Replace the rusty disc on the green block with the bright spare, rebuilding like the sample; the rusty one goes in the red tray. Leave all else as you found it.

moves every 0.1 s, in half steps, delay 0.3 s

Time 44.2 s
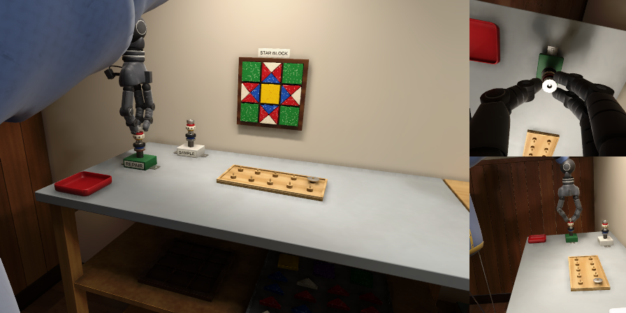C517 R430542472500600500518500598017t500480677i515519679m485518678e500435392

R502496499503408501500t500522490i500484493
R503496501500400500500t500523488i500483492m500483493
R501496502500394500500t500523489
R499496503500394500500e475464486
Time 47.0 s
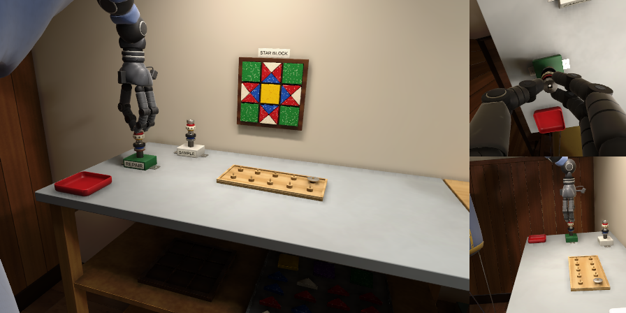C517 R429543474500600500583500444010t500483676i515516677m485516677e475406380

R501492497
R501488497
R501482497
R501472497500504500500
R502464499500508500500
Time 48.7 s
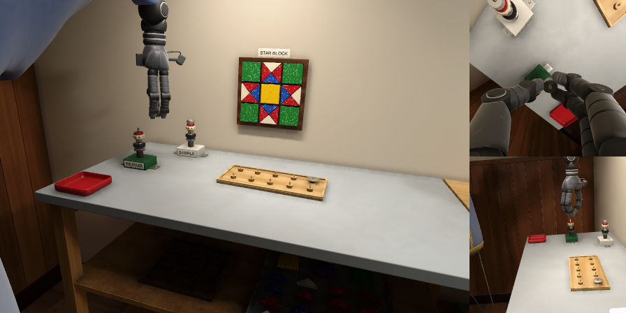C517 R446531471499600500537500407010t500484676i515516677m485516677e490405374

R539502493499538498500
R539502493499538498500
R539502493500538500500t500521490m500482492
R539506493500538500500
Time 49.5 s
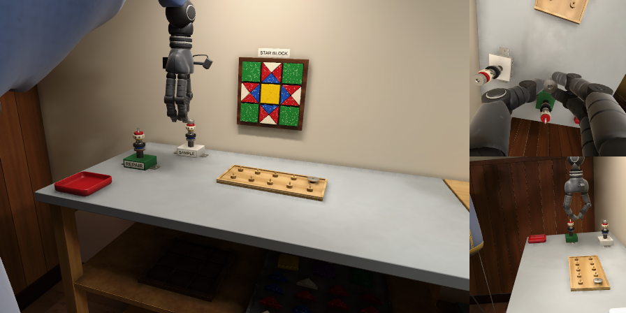C517 R464533469499600500482499402010t500483676i515516677m485516677e507411371

R537508494499538498500e531518495
R538510495500538500500e534522495
R538510495500538500500e534522495
R537512494499538498500e532524496
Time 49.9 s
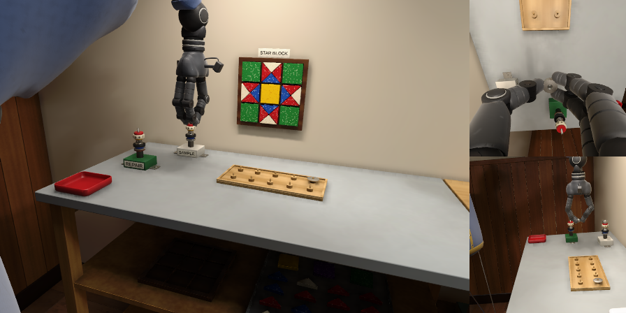C517 R472535467500600499454499411010t500483676i515516677m485516677e514414370

R537510494501538497500e529522496
R536512494499538498500e529524496
R535514493499538498500e530526497
R536514494499540498500e532528496
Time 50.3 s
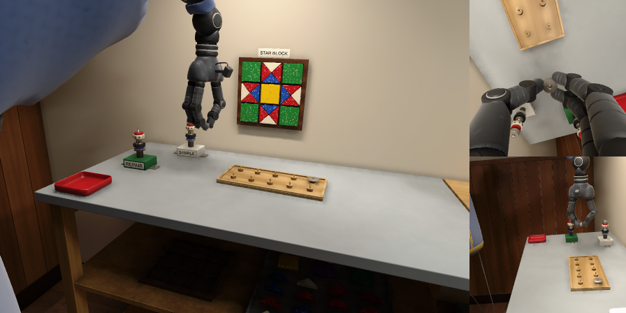C517 R481537466499600500431499427010t500483676i515516677m485516677e521418368

R536516494500538500500e529526496
R534518495500538500500
R533518494499538498500
R531518495499538498500
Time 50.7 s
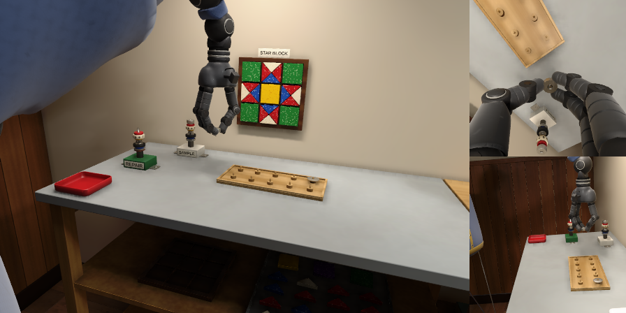C517 R489541465500600500413499450010t500483676i515516677m485516677e528423367

R531522495499538498500
R531524495502538499500
R528526494502538499500
R527528495499538498500
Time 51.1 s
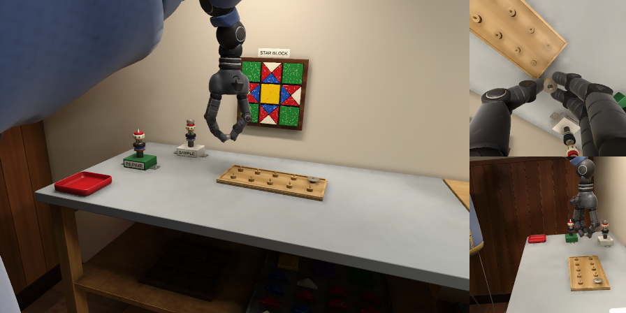C517 R497545464500600499403499476010t500483676i515516677m485516677e534428365

R523530497499538498500e518532504
R517534498500538500500e518532504
R514534497500538500500
R508534498500536500500
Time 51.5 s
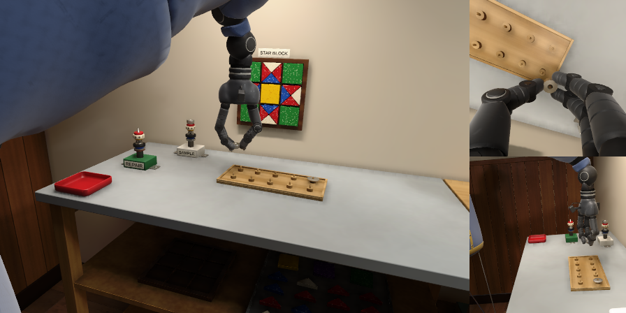C517 R503552463500600500400500504010t500483676i515516677m485516677e540434364

R504530498500526500500
R500522500499514498500
R497512499
hold
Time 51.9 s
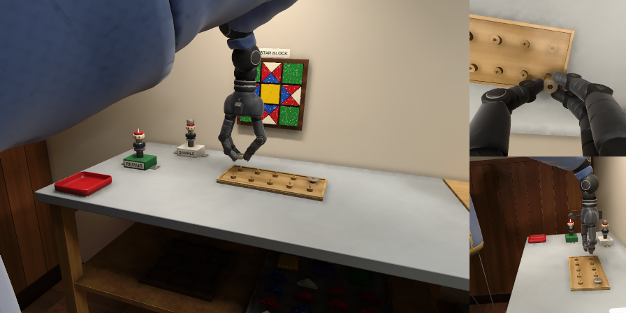C517 R506560463500600500405500531010t500483676i515516677m485516677e544441365

R497496499502500499500
hold
hold
R499504498500502500500
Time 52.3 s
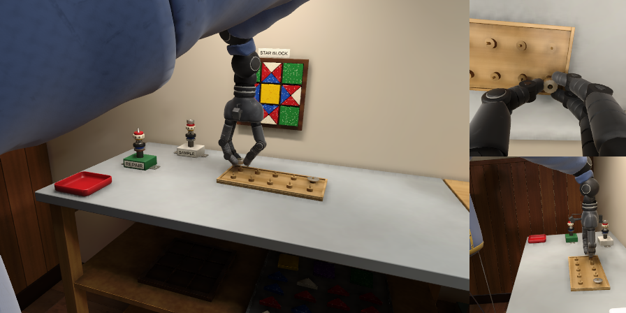C517 R507562463500600499406500534010t500483676i515516677m485516677e545444366

R501508497
R501512497
R500510500
R497508499
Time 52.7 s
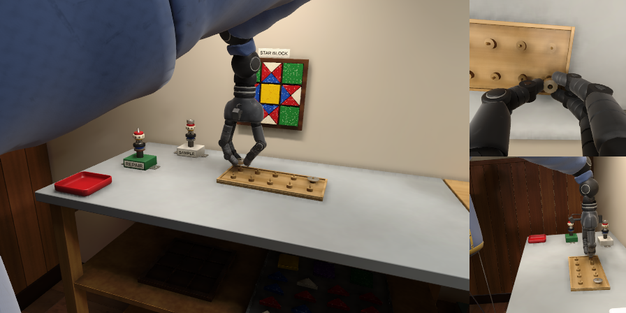C517 R507563463500600500406500535010t500483676i515516677m485516677e545444366

R497506499
hold
hold
hold
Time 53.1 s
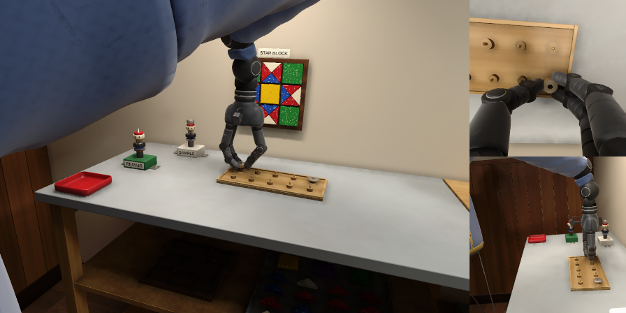C517 R507565463500600500406500535010t500483676i515516677m485516677e546446366

Rt500511496i500492497m500491496
Rt500499500i500499500m500499500
Rt500499500i500501500m500501500
Rt500498500i500502500m500502500
Rt500497500i500504500m500503500
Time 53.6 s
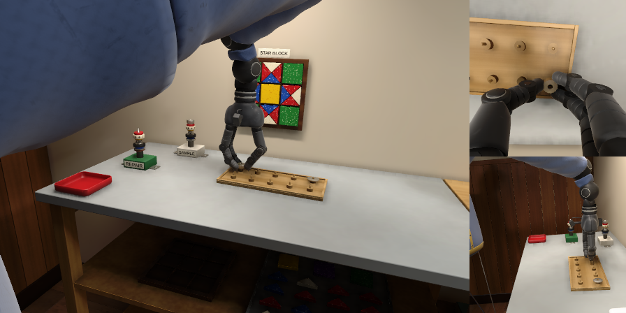C517 R507566463500600500406500535011t500483676i515516677m485517677e546446366

Rt500492500i500508500m500508500
Rt500491500i500510500m500511500
Ri500507500m500507500
hold
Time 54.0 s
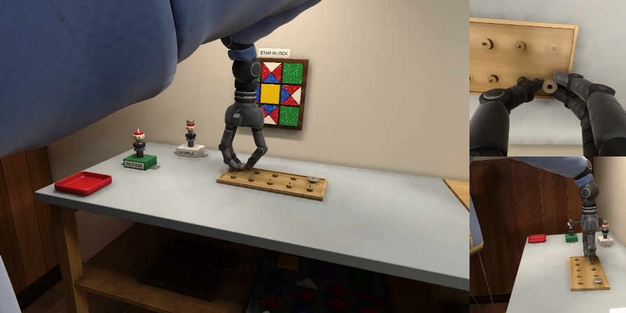C517 R507566463500600500406500535019t500479677i515520678m485520678e546446366

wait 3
R497496499
R497494499
R497490499
R498486501
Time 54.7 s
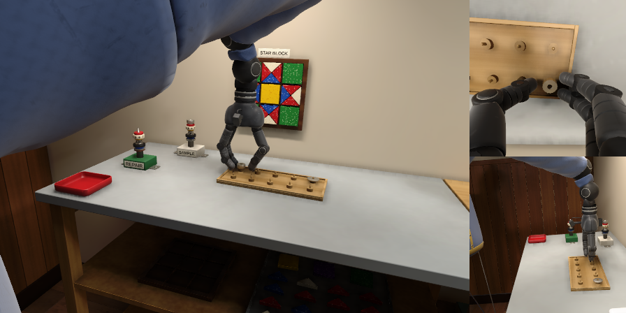C517 R507566463500600500406500535035t500471677i515528678m485528678e546446366

R498478501
R497466499
R491452500e491476496
R481438503501502502500e483466498
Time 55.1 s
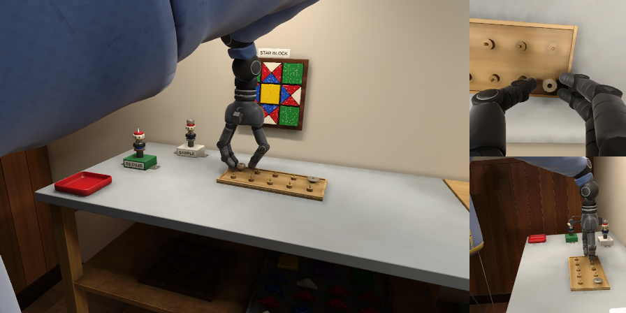C517 R507564463500600500406500535035t500471677i515528678m485528678e546445366

R460428506
R438426508e455446509
R422430510e439438517
R407436514e437450522
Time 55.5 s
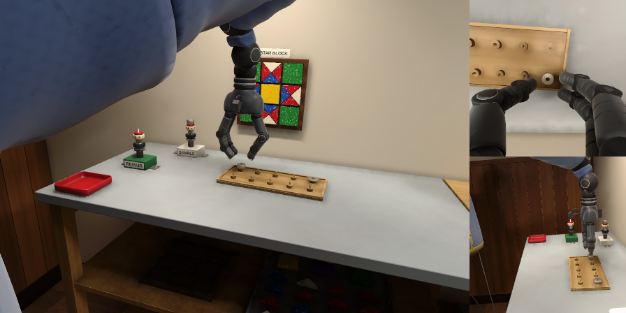C517 R506555463500600500407500536035t500471677i515528678m485528678e544440364

R403448514e446472527
R398456514499500503500e449484532
R397462515e448488535
R394470514e445492537
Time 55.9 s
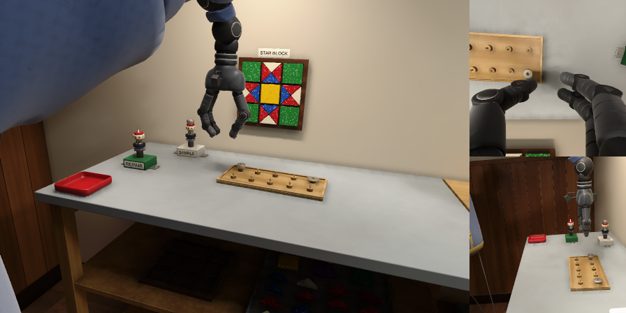C517 R490541465500600501407499536035t500471677i515528678m485528678e533428366

R389474514e441494538
R390478516e443498537
R388486515e440502541
R389494514501500502500e440508541
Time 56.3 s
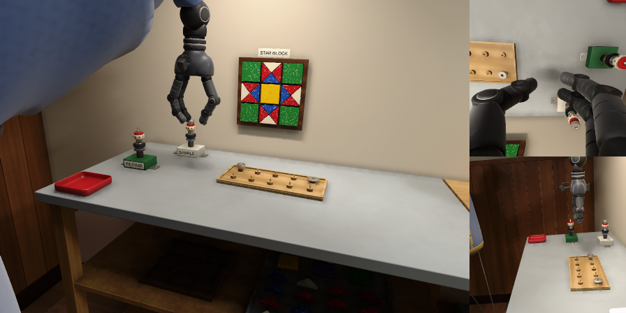C517 R469533468499600500407499536035t500471677i515528678m485528678e521424373

R398504514e446514538
R415514511e455518535
R436524507e470524532
R457534505501498502500e486528525
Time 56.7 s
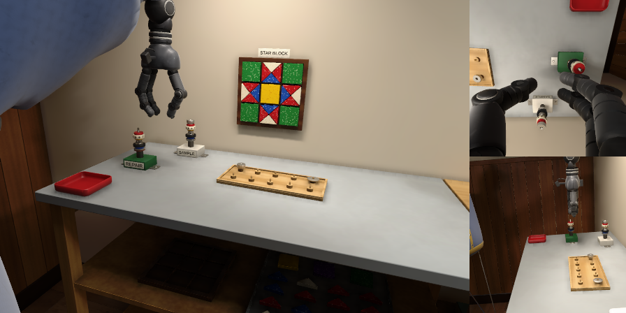C517 R445530471498600500407498536035t500471677i515528678m485528678e508423381

R479544502e501532520
R493550499501500502500e511536517
R498548496e512534514
R498540496e510528510
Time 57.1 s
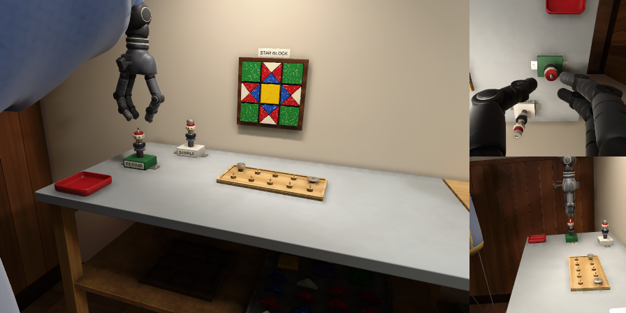C517 R431536473498600500407498536035t500471677i515528678m485528678e500427387

R499526498
R499514498
R500508500
hold
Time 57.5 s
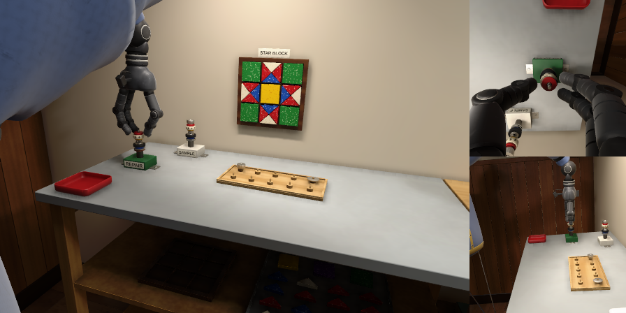C517 R430546473497600501407497536035t500471677i515528678m485528678e501433390

hold
hold
hold
hold
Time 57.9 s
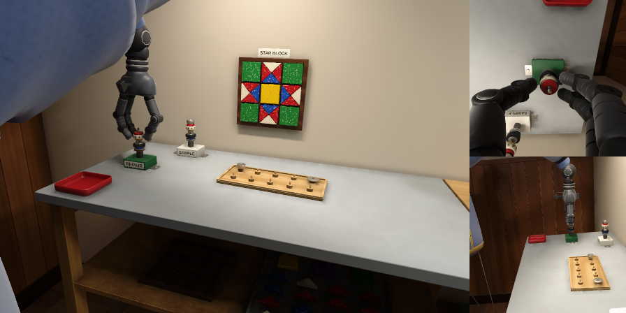C517 R431548473497600501407497536035t500471677i515528678m485528678e502434391

R499498498
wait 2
Rt500505500i500496500m500496500
hold
Rt500505500i500496500m500496500
Rt500505500i500496500m500496500
Rt500505500i500496500m500496500
R499498498t500499500i500499500m500501500
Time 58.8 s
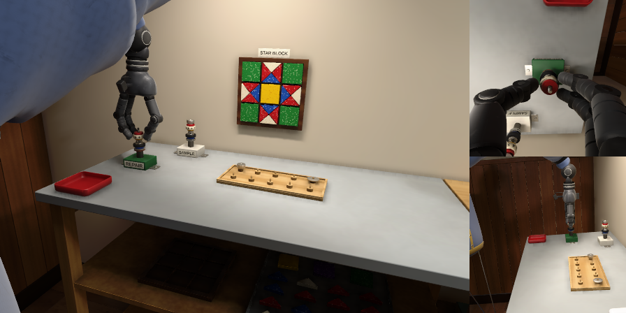C517 R431548473497600501407497536029t500475677i515525678m485526678e502434391

Rt500503499i500499500m500499500
R499498498t500506498i500497499m500496499
Rt500509497i500495498m500494498
hold
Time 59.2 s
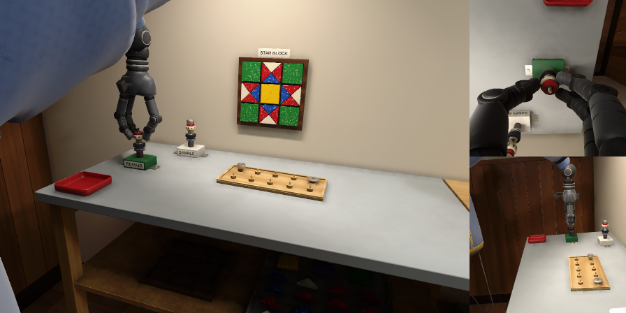C517 R431548473497600501407497536025t500476677i515523678m485524678e502434391

R499496498i500494498m500493498
R499494498
R499490498
R497486499
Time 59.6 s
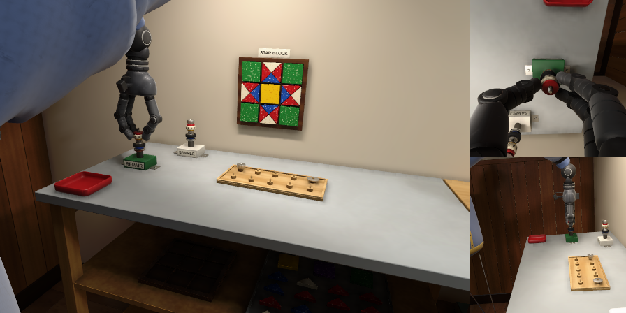C517 R431548473497600501407497536022t500479676i515523678m485523678e502434391

R497476499
R499466498
R499456498
R499448498
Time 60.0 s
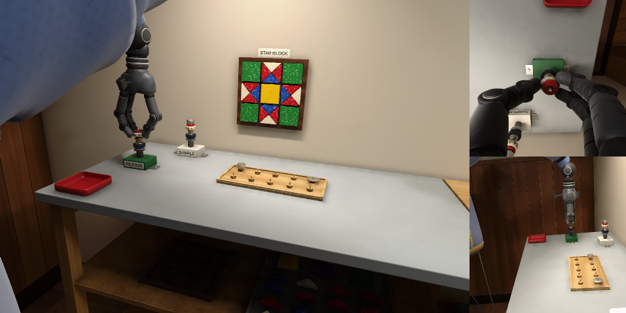C517 R431546473497600501407497536022t500478676i515523678m485523678e502434390

R505448497e494470485
R517456493
R535466486
R558476478
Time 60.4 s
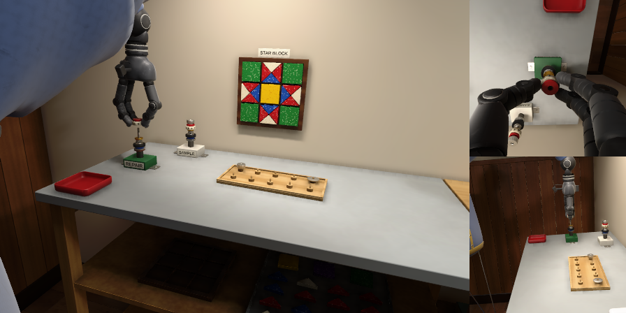C517 R431537473497600501407497536022t500478676i515523678m485523678e501429388

R581484470
R595492465e570492453
R603498463e573494450
R600502462e571500450
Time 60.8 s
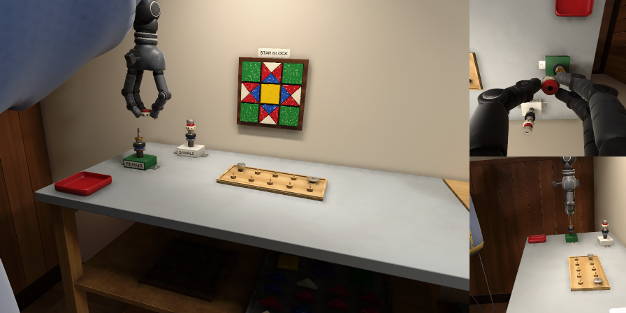C517 R440531469497600501407497536022t500478676i515523678m485523678e506424382

R603510463e571506450
R603514463e568510450
R602518461e565512452
R600522462e562514451
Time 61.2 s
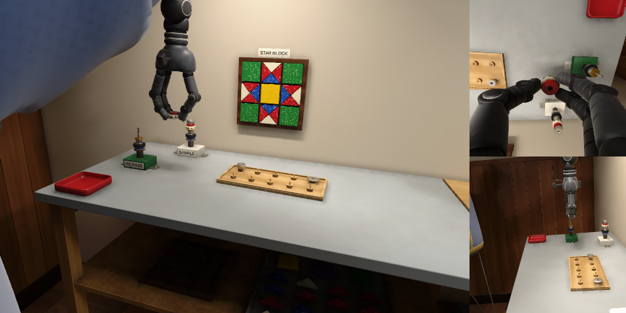C517 R462531462497600501407497536022t500478676i515523678m485523678e522423372

R597528466e559516454
R597534466e558522455
R593540466e554526457
R590548465e553530460
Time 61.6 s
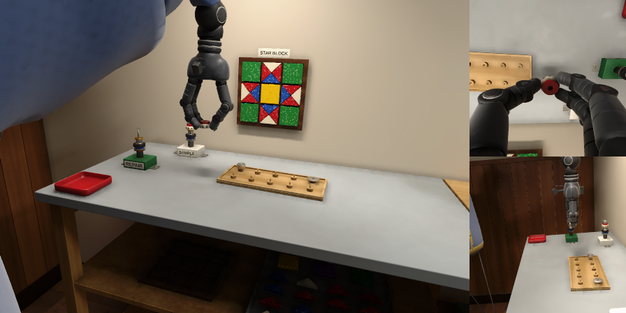C517 R485536454497600501407497536022t500478676i515523678m485523678e536425360

R581552470e548532467
R565556477e541536478
R543558483e529538491
R524550489e520532499
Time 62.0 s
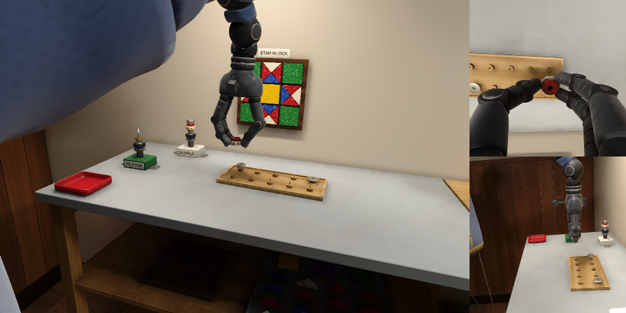C517 R505545447497600501407497536022t500478676i515523678m485523678e549430350

R509538495
R499526498
R497514499
hold
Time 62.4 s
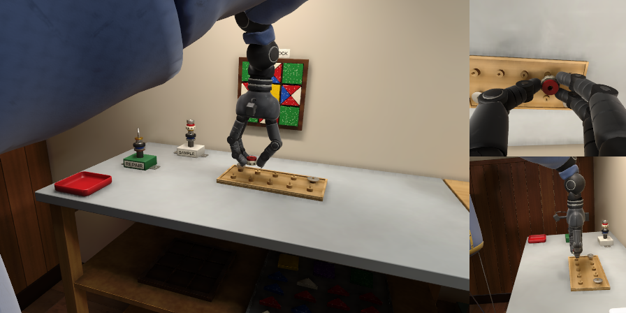C517 R514557444497600501407497536022t500478676i515523678m485523678e555436347

hold
hold
R498498501
hold
R496498502
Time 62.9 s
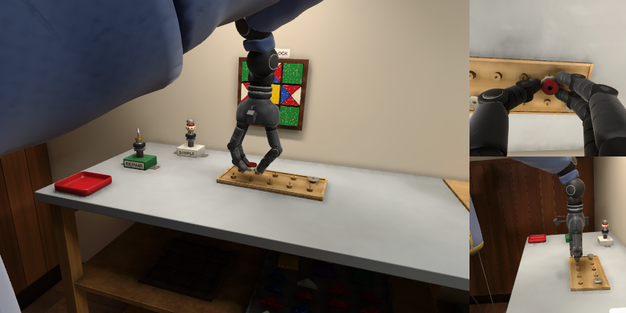C517 R514560444497600501407497536022t500478676i515523678m485523678e556439348

R496498502
hold
hold
R499504498
R499510498
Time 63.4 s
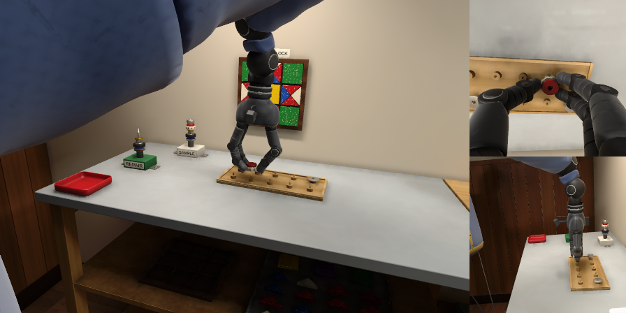C517 R514560445497600501407497536022t500478676i515523678m485523678e556439348

R499516498
R497520499
R497518499
R498512501
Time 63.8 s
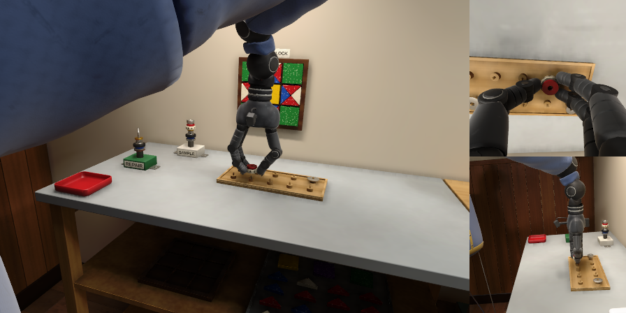C517 R514562444497600501407497536022t500478676i515523678m485523678e557440348

R498506501
R497504499
hold
hold
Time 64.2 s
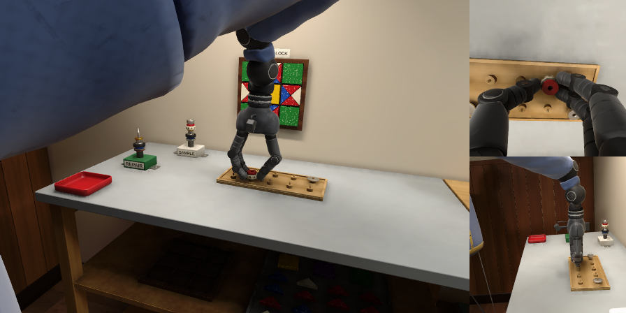C517 R514566445497600501407497536022t500478676i515523678m485523678e557442349

Rt500505498i500496499m500495499
Rt500502500i500498500m500498500
Rt500499500i500501500m500501500
Rt500498500i500502500m500502500
Rt500497500i500504500m500503500
Rt500496500i500504500m500504500
Rt500493500i500505500m500505500
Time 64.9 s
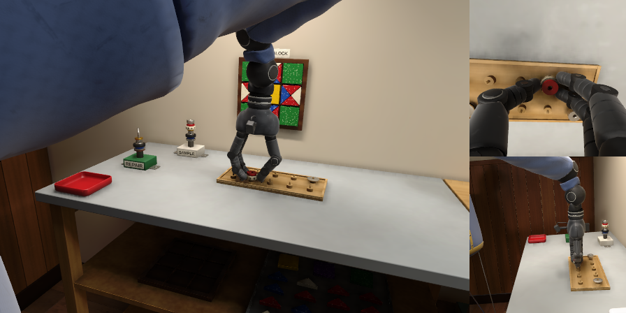C517 R514566444497600501407497536024t500477677i515524678m485524678e557443350

Rt500492500i500503500m500503500
Rt500494500
Rt500496500
hold
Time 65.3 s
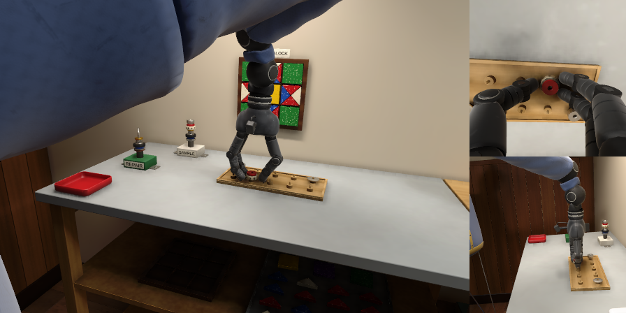C517 R514567444497600501407497536035t500472677i515528678m485529678e557443350

hold
hold
R497496499
R497494499
